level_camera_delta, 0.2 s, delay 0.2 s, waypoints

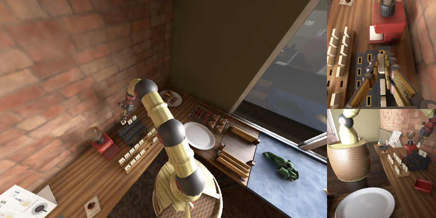R -361 807 555, -38 80 -48, -78 0 62, 13. Base. Camera 1045, 0 76 65, 100 0 0

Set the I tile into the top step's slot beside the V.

R501511501500500500487 B501500500
